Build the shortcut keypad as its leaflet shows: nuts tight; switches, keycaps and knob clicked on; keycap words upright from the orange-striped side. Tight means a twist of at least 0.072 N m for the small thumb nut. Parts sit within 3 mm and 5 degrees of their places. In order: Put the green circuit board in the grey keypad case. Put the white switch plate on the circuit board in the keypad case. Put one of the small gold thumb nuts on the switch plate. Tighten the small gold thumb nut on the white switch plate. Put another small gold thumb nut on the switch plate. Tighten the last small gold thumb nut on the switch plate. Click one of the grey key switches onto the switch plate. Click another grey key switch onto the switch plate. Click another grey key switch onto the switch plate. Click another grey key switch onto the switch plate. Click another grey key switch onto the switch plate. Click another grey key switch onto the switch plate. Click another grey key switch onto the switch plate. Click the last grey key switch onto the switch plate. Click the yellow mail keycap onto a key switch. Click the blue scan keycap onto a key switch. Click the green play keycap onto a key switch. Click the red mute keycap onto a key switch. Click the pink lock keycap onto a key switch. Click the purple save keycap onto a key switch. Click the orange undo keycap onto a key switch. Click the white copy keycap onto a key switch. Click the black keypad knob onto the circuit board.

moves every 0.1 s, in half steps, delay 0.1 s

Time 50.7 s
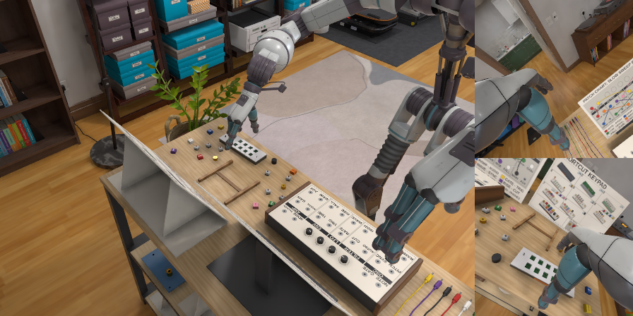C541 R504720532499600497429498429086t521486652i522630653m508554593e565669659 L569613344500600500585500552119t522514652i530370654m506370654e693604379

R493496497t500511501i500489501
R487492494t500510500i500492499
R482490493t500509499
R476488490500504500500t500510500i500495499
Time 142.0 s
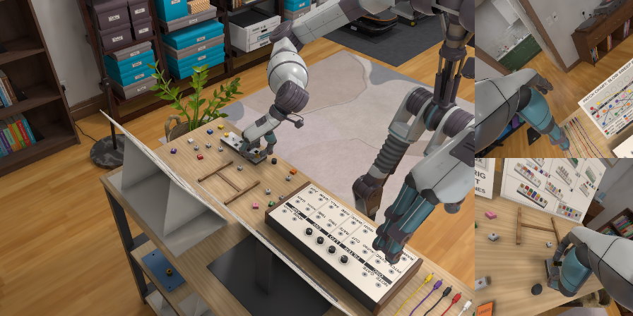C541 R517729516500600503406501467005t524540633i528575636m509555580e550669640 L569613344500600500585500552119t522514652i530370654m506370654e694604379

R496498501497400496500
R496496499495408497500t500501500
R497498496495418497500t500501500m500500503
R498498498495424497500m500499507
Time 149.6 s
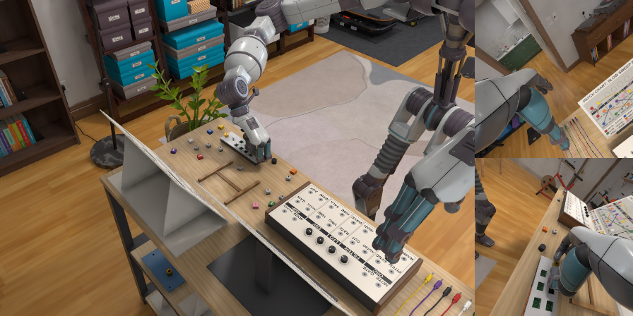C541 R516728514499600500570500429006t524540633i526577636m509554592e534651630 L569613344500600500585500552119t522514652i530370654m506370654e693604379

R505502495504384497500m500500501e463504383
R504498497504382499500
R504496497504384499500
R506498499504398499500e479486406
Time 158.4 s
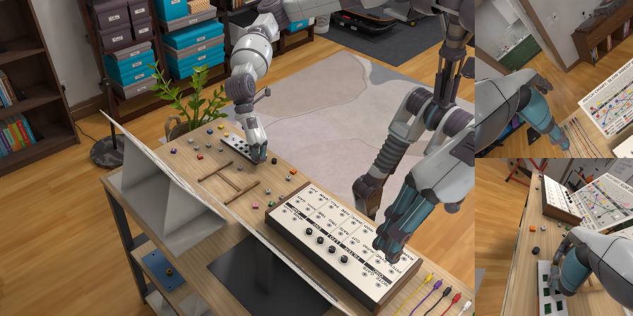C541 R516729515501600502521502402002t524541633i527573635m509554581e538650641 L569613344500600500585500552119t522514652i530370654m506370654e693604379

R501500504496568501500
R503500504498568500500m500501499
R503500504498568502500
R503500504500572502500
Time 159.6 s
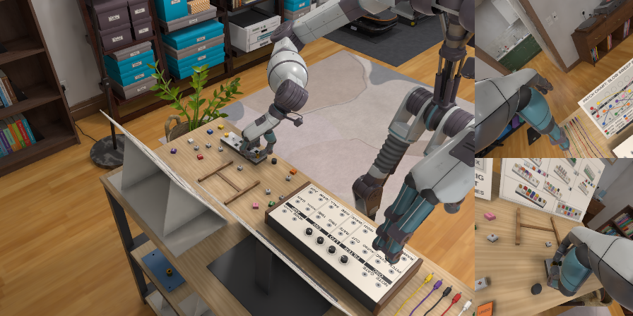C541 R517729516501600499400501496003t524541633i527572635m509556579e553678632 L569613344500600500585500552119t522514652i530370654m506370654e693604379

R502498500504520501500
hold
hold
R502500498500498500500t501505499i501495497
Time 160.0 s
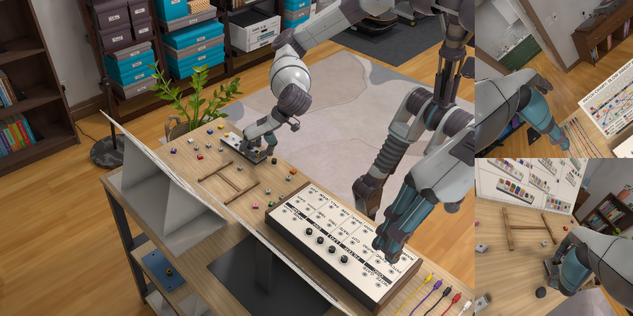C541 R517729516501600501400501505003t524541633i527572636m509556579e554680629 L569613344500600500585500552119t522514652i530370654m506370654e693604379

R500500498500492500500t500502500i500498499
R500500500500474500500t500499500i500501500
R498500500500452500500e486456549
R498500498500422500500
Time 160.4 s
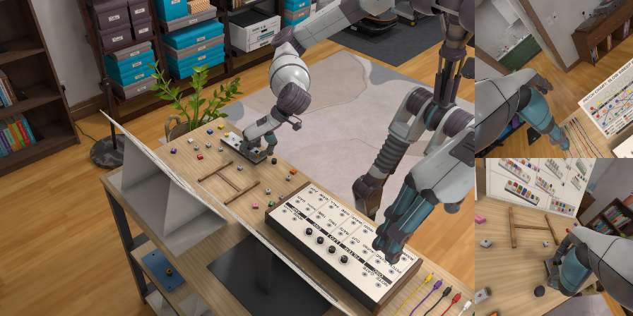C541 R517729516501600502401501488005t524540633i527574636m509556579e552676634 L569613344500600500585500552119t522514652i530370654m506370654e693604379

R496500499500398500500t500499500i500501500
R496500501498394498500t500498500i500502500e479408577
R496498501495400497500
R498496498495410497500
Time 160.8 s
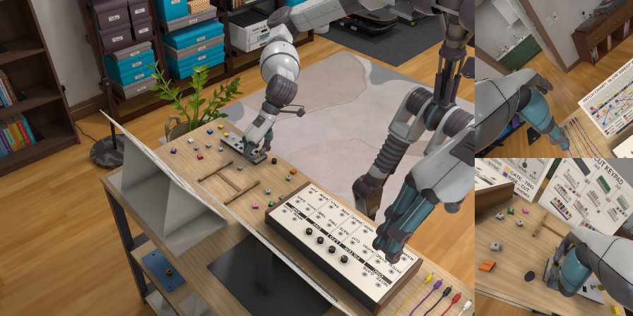C541 R517729516500600503426502433007t524539633i527575636m509556579e549664644 L569613344500600500585500552119t522514652i530370654m506370654e693604379

R498498498495418497500i500501500m500499505
R498500498497424496500t500501500m500500507
R496500499497430496500m500500507
R497498496497432496500m500500507
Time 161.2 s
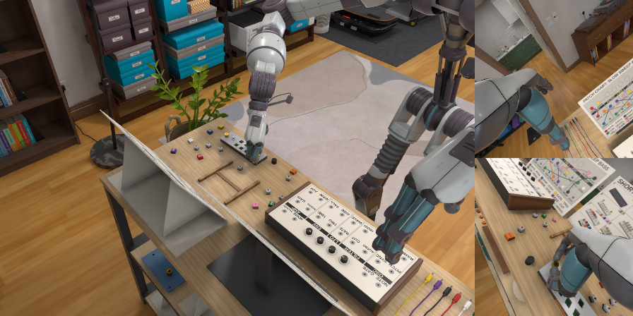C541 R516729515499600502480502402007t524539633i527577636m509555585e543649648 L569613344500600500585500552119t522514652i530370654m506370654e693604379

R497498496497434496500m500499506
R499498496500432498500m500499506
R502500498500426498500
R501498496500420498500
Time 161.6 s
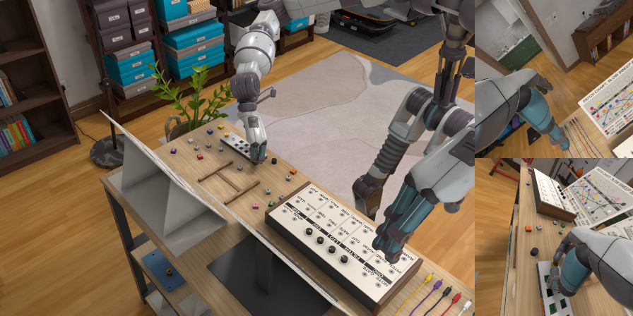C541 R516729515499600501528501404006t524539633i527577636m509554592e538648642 L569613344500600500585500552119t522514652i530370654m506370654e693604379

R501500496502410498500
R501500496502400498500e465512407
R503500495502392498500
R505498495504386497500
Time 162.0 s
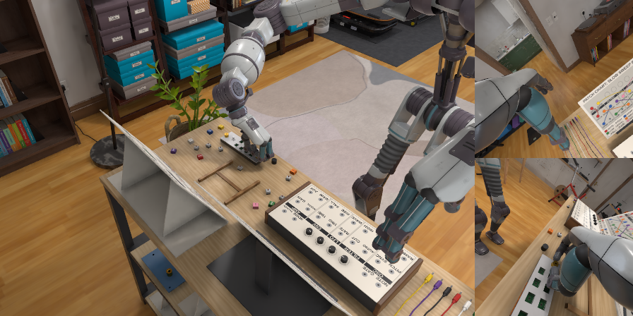C541 R517729514499600499576500435006t524539633i527577636m509554593e534650631 L569613344500600500585500552119t522514652i530370654m506370654e693604379

R506498497504382499500e466498380
R506500497504382499500
R504498499504398501500
R504500499506416501500
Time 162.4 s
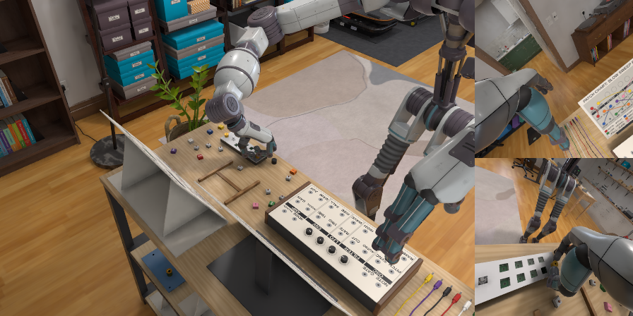C541 R518729514501600498598500518006t524539633i527577636m509554593e527650605 L569613344500600500585500552119t522514652i530370654m506370654e693604379

R500498502506448501500e490488453
R500498500504478499500
hold
hold
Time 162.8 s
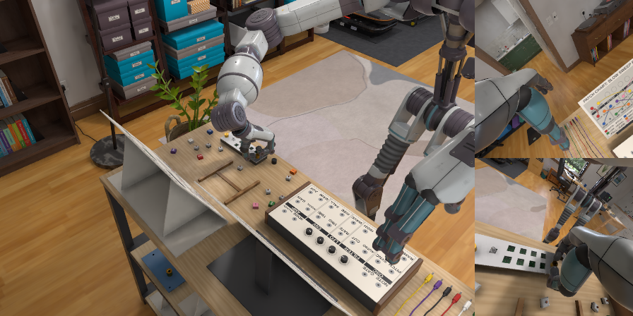C541 R518728514501600500592499540006t524539633i527577636m509554593e526649599 L569613344500600500585500552119t522514652i530370654m506370654e693604379

R502500502t500501500i500498499
R502500502500504502500t500504500i500495499
R500500502500508500500t500505500i500495500
R498500500500514500500t500499500i501495500
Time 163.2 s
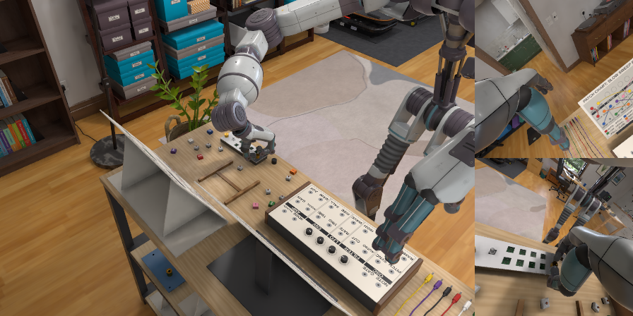C541 R518728514500600501593500538003t524541634i527574636m509554593e526649600 L569613344500600500585500552119t522514652i530370654m506370654e693604379

R498502500500530500500t500501499i500499499
R500502500500550500500t501503498i501497497m500500498
R496502501500574500500t501506497i501495496m500499496e511506559
R496500501498592500500t501507498i501496498
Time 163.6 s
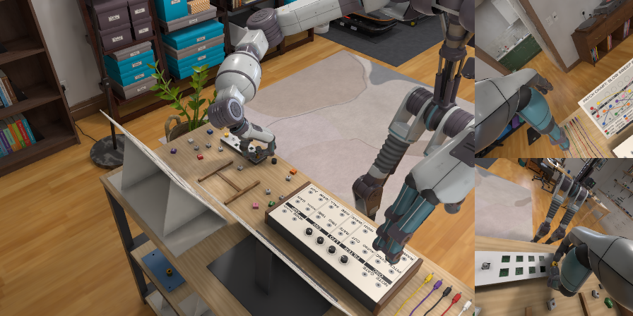C541 R518729514500600502600500506002t524541633i527573634m509554591e527650606 L569613344500600500585500552119t522514652i530370654m506370654e694604379

R496500503498600500500i500495499m500500496
R496500503498602498500m500500496e528500601
R496500503498602498500i501495498m500500496
R497500505496600501500t502506498m500500496
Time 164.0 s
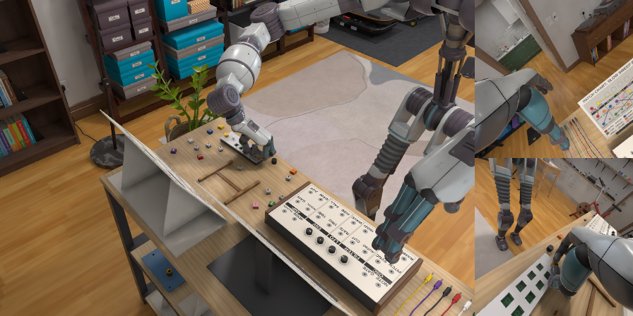C541 R517728514500600502585501447001t523542633i527572635m509554587e531651620 L569613344500600500585500552119t522514652i530370654m506370654e693604379

R499502504496598501500
R499500504496594501500m500500496e530480586
R499502504496586501500
R501502504496578503500m500500497e529496558
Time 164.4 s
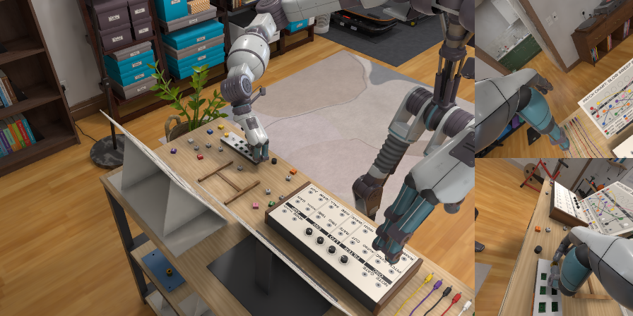C541 R516728515501600502533502406001t523542633i527573635m509554582e537649638 L569613344500600500585500552119t522514652i530370654m506370654e694604379

R501502504496572503500m500501498e533516547
R501500504498568502500
R501500504498566500500
R503502504498568502500m500501499
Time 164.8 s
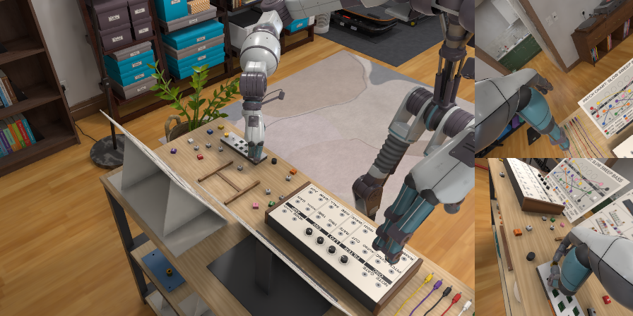C541 R516729515501600502483502401001t524542633i527573635m509555580e542650647 L569613344500600500585500552119t522514652i530370654m506370654e693604379

R503502504498572502500
R503502504500578502500
R503502504500586502500
R505502503501594504500
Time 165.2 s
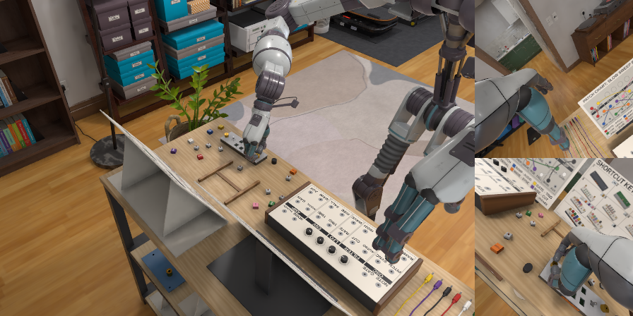C541 R516729516502600501437502423002t524542633i527573635m509556579e547657649 L569613344500600500585500552119t522514652i530370654m506370654e693604379

R504502501501600504500
R504502501503600504500e520586421
R504502501502588502500
R504500499504570501500
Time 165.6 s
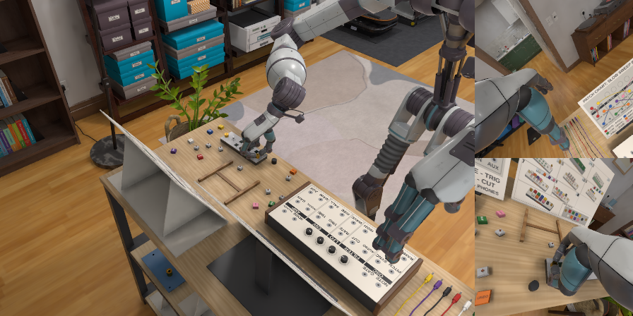C541 R517729516501600500402501480002t524543633i527573635m509556579e553673639 L569613344500600500585500552119t522514652i530370654m506370654e693604379

R504502499504542501500
R502502500505518503500
hold
hold
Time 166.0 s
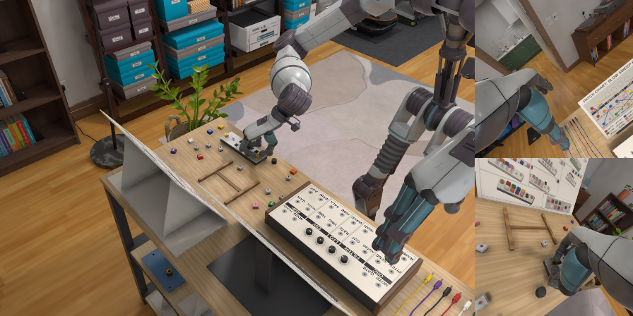C541 R518729516500600501400500505002t524543633i527573635m509556579e555682629 L569613344500600500585500552119t522514652i530370654m506370654e693604379

R500502500500498500500t502504499i501495498
R500502500500492500500t501501499i500498499
R500502500500474500500t500499500i500501500
R498500500500452500500e486456549
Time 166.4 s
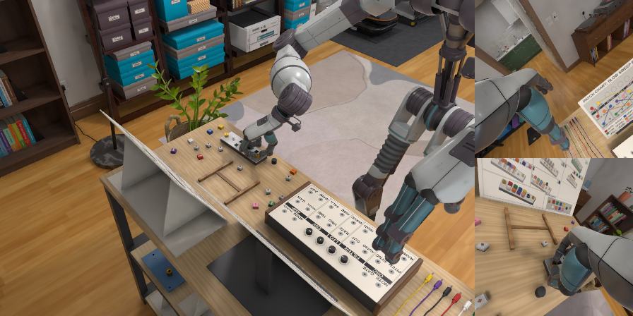C541 R518729516500600501400500497003t524542633i527574635m509556579e555680631 L569613344500600500585500552119t522514652i530370654m506370654e693604379

R498500498500422500500t500499500i500501500
R498500498500398498500t500499500i500501500
R496500501498392498500t500498500i500501500e475406578
R496498499495398497500
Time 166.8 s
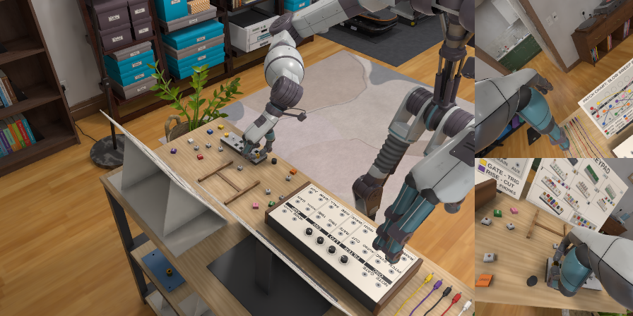C541 R517729516500600503416502446005t524541633i527576635m509556579e551670641 L569613344500600500585500552119t522514652i530370654m506370654e694604379

R498498498495408497500i500501499
R495498497495416497500t500501500
R496498499497424496500t500501500i500501500m500500501
R498498498497430496500m500499505
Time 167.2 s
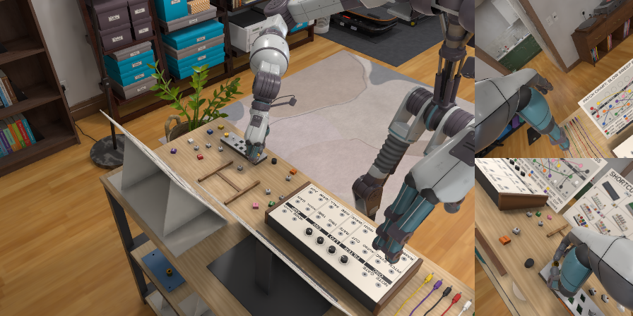C541 R517729515499600502464502407006t524540633i527577635m509556579e546655649 L569613344500600500585500552119t522514652i530370654m506370654e693604379

R498498498498432498500m500499506
R499498496498432498500
R499498496499430496500t500499500m500500504
R499498496499426496500i499500500m500500506
